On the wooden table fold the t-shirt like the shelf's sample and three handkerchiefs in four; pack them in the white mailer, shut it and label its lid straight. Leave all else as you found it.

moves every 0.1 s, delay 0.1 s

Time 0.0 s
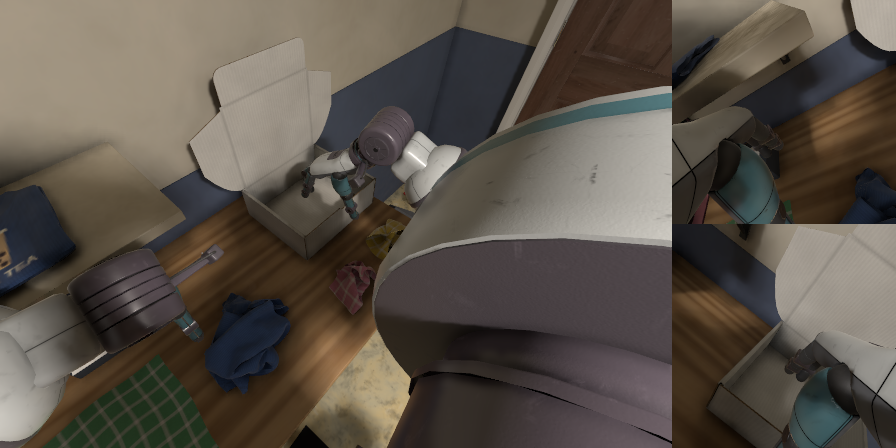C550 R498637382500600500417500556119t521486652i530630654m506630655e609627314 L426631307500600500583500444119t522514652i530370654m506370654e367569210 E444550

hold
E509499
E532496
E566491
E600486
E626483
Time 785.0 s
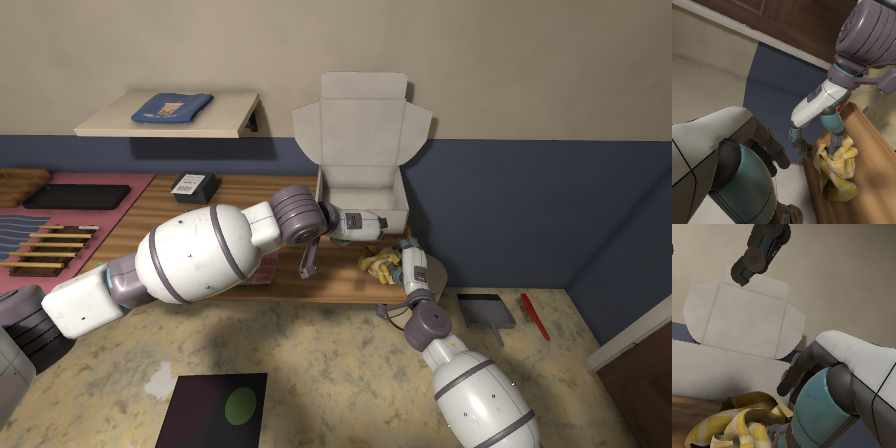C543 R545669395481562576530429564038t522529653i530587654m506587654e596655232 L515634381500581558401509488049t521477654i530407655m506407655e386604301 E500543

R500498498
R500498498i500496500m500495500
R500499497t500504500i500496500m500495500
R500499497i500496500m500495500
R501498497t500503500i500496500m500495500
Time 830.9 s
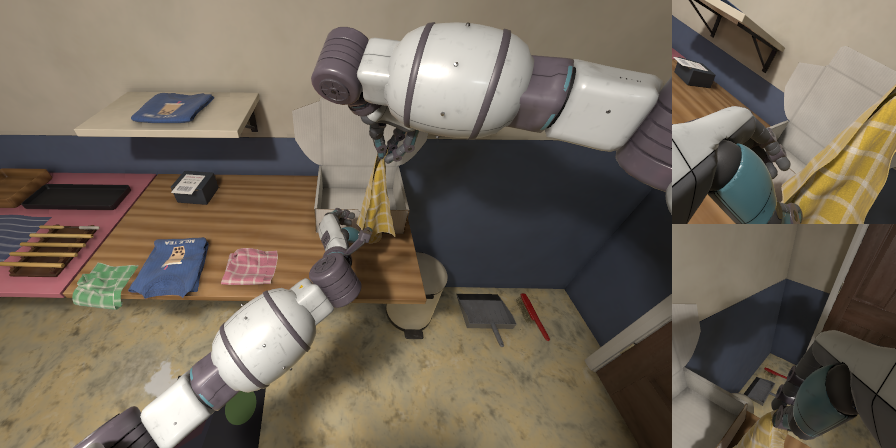C543 R530587404497595531599500512000t521549654i530563655m506560655e603539328 L518641400561544566571507430044t522475653i530410654m506410654e417646272 E500543

hold
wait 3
Lt500498500i500502500m500502500
L501500500t500495500i500504500m500505500
L502500500i500504500
L503500500t500496500i500504500m500505500
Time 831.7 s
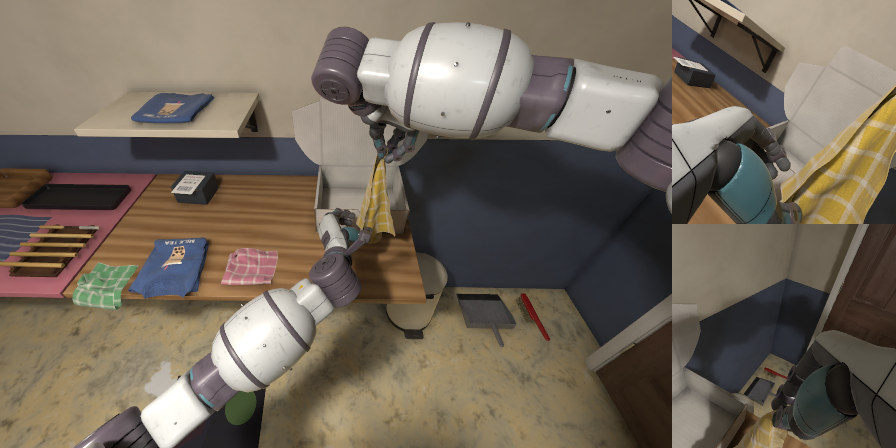C543 R530587404497595531599500512000t521549654i530563655m506560655e603539329 L518641400561544566571507430039t522472653i530413654m506413654e418646272 E500543

Lt500497500i500504500m500505500
L502500500t500497500i500504500m500505500
L502500499t500497500i500504500m500505500
L502500498t500497500i500504500m500505500
L502501498t499497500i500504500m500505500
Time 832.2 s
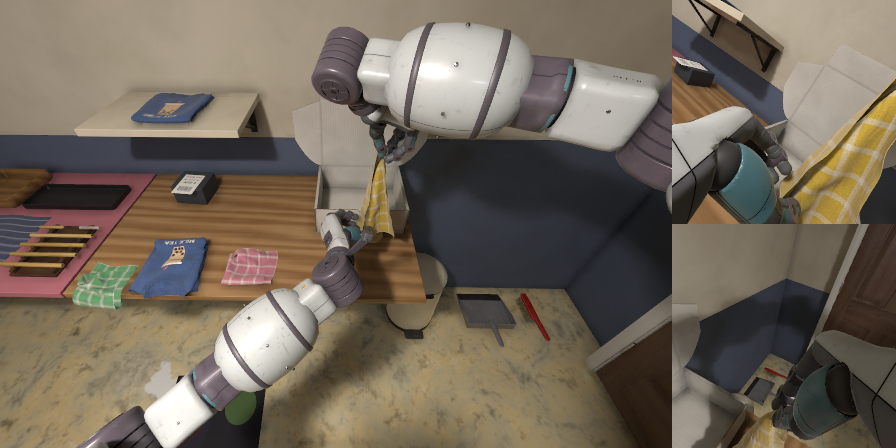C543 R530587404497595531599500512000t521549654i530563655m506560655e603539328 L519641399561544566571507430027t522467653i530418654m506420655e419646272 E500543

L502501498t499496500i500504500m500505500
L502500498i500504500m500505500
L502500498t500496500i500504500m500505500
L502500498t500496500i500505500m500505500e499499501
L502501498t500496500i500505500m500505500e499499501
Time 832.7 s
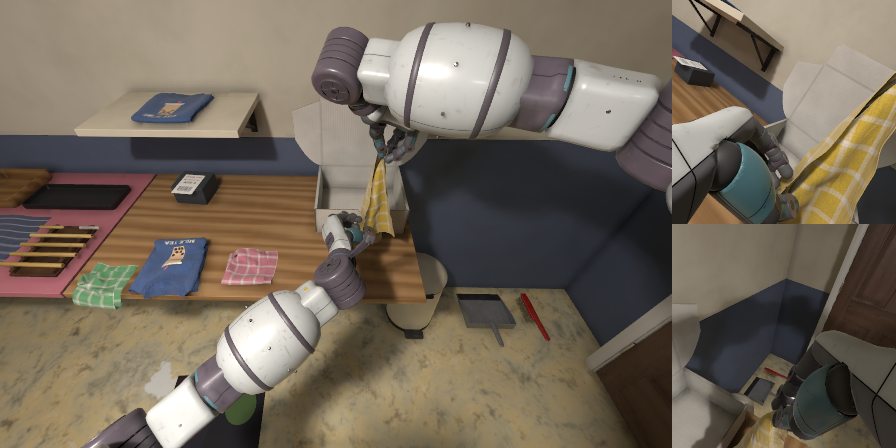C543 R530587404497595531599500512000t521549654i530563655m506560655e603539328 L520642398561544566571507430016t521462653i529424654m506428655e419647272 E500543

L502500498t500496500i500505500m500505500
L502500498t500496500i500505500m500505500
L502500498t500496500i500505500m500505500
L502500498t500496500i500505500m500505500
Lt500496500i500505500m500505500
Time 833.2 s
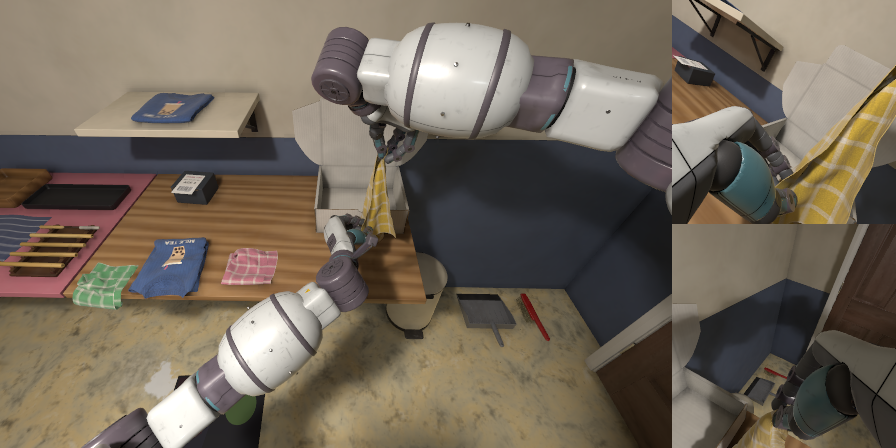C543 R530587404497595531599500512000t521549654i530563655m506560655e603539329 L521642397561544566571507430002t521456653i529432655m506435655e420647272 E500543

Lt500496500i500505500
Lt500496500i500506499
Lt500495500
Lt500494500
Lt500497499i500503499
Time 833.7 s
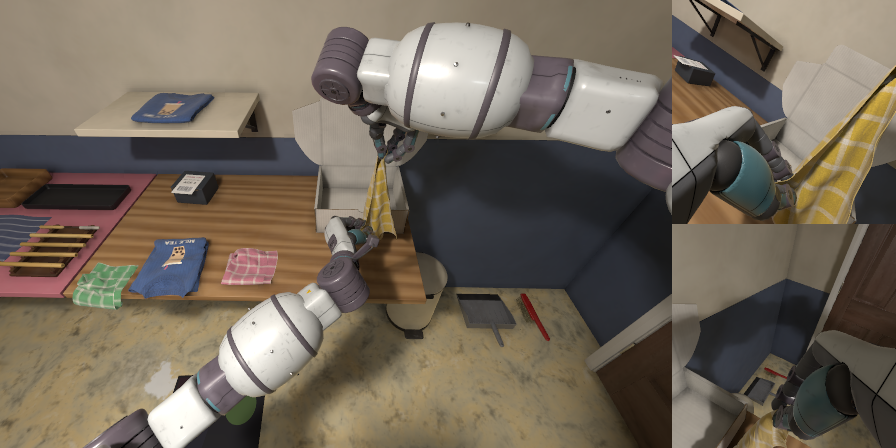C543 R530587404497595531599500512000t521549654i530563655m506560655e603539329 L521642397561544566571507430000t521454654i530436655m506439655e420647272 E500543

Lt501492497i500507497m500502498
Lt501486495i499512496m500504497
Lt502482494i499513495m500505497
hold
hold
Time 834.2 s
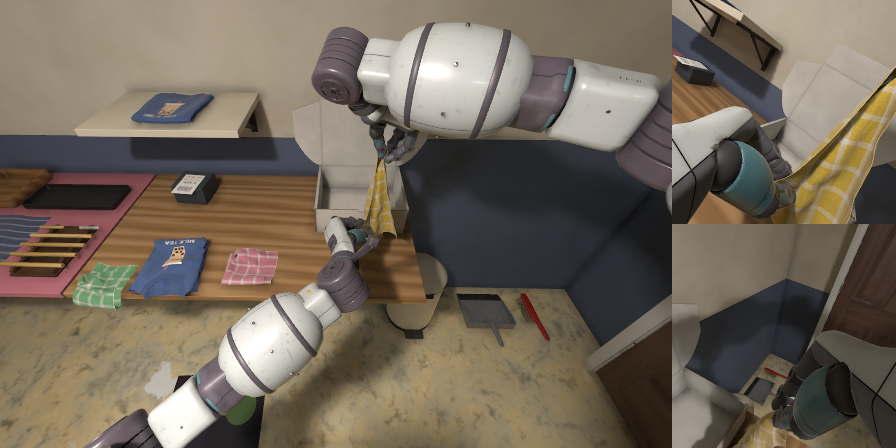C543 R530587404497595531599500512000t521549654i530563655m506560655e603539329 L521642397561544566571507430000t521453654i529438655m506441653e420647272 E500543

hold
hold
hold
hold
hold
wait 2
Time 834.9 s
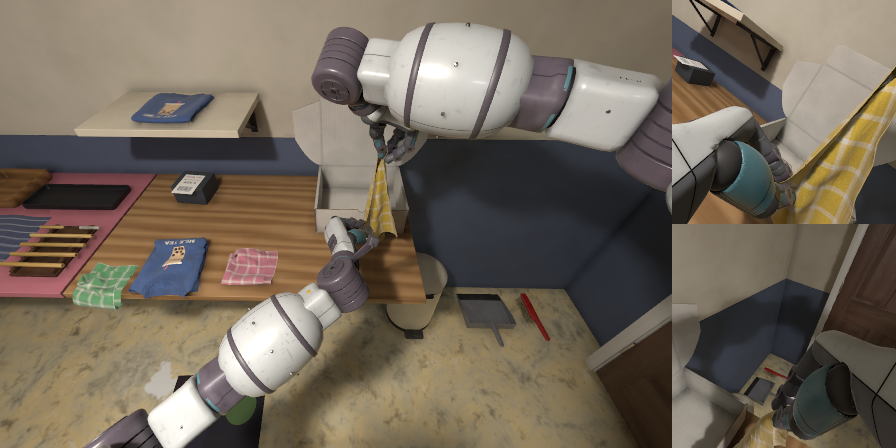C543 R530587404497595531599500512000t521549654i530563655m506560655e603539329 L521642397561544566571507430000t521453654i530438654m505441653e420647272 E500543

hold
hold
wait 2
R501501498501500500500e503497499 L498499501501502502500
R502502496e505493498 L496497502503504505500
R503502495502499501500e508491496 L494495502505506508500
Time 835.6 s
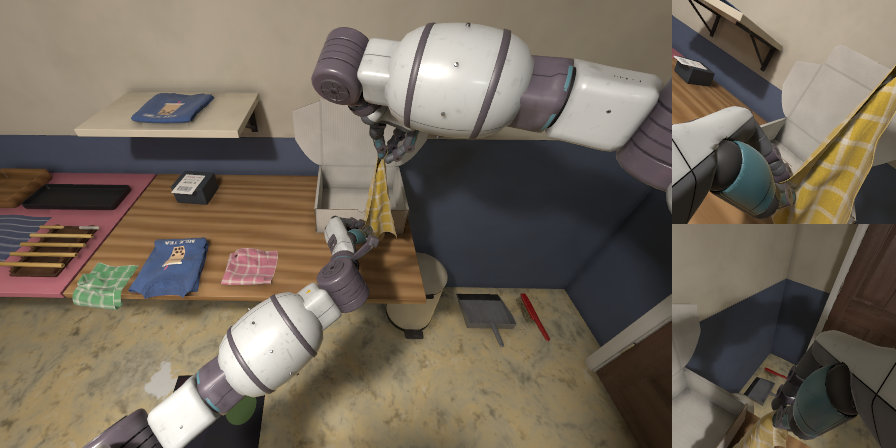C543 R531588403497595532599500512000t521549654i530563655m506560655e604538328 L521641397561544565569510429000t521453654i530438654m505441653e417646272 E500543

R504501494503499501500e510491494 L493493503506507510500
R505503492503499501500e511492494 L492493503507508512500
R505504492503499501500e511492494 L492493503507508512500
R505504493503499501500e510492495 L492494503507508512500
R505502493503499501500e509491494 L491492504507509511500
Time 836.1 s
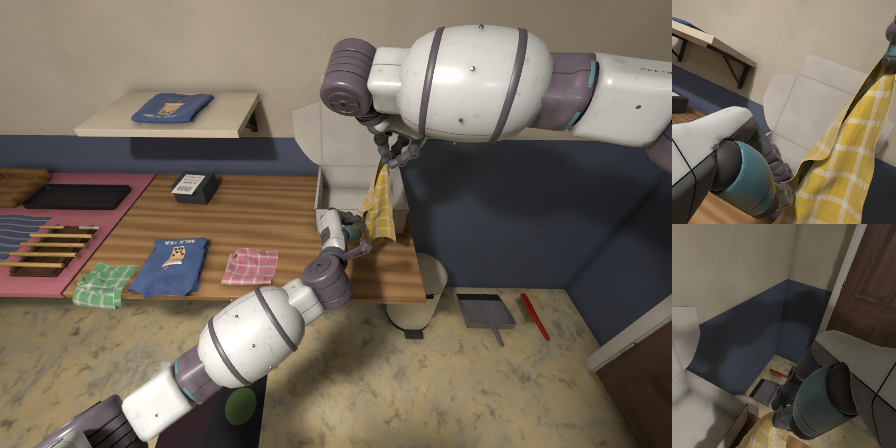C543 R533589400494593537599500514000t521548654i530563655m506560655e609533325 L517639399560549563556531423000t520453654i530439654m505441653e406639277 E500543

R505504493503499501500e510496494 L492493503506509511500
R505502493503499501500 L491492504507508512500
R505505492503499500500 L492494503507508512500
R505505492503499500500 L492494503506509512500
R505503493503499501500 L492491504506509511500e478479511
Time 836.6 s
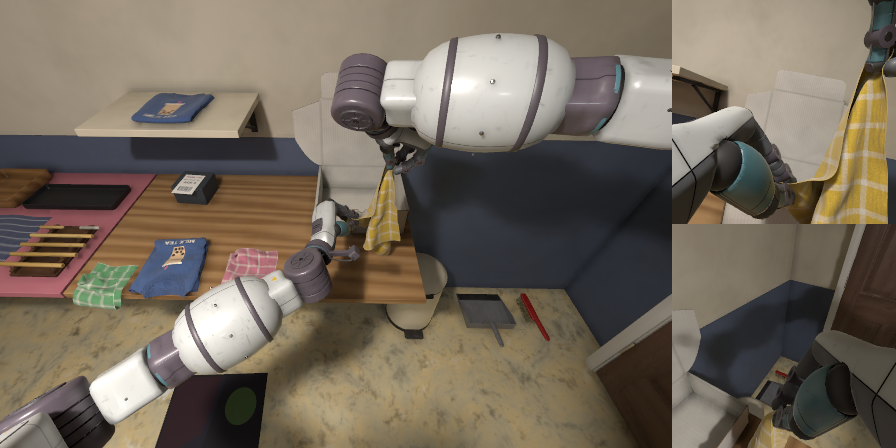C543 R535591396493590542599500515000t521548654i530563655m506560655e614533322 L513635400559554561535551421000t520453654i530439654m505441653e395631281 E500543

R505503493503499501500 L492492504507508512500e479478510
R505505492503499501500 L493493504507508512500e481479509
R505504492503499501500 L494492504507509512500e482479509
R504505491503499501500 L493493504506509511500e482479509
R504504492503499500500 L494493504506508511500e484479510
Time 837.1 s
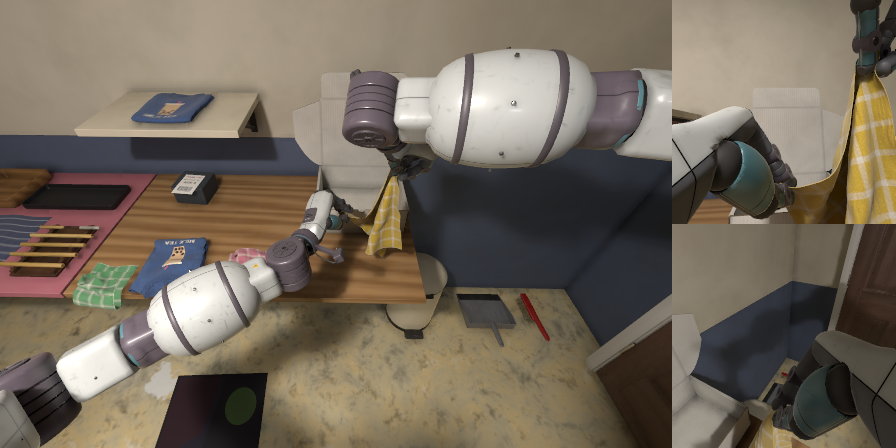C543 R538593393490588547598501517000t521548654i530563655m506560655e619535320 L509632402555559559511565425000t519453653i530440654m505441653e385620286 E500543

R504504492504499500500 L495491504506508512500
R504505491504499501500 L497491504505509513500
R504505490504498501500 L497490505505509513500
R504505490504498501500 L498490506505509512500
R504505491504499501500 L499490505504508512500
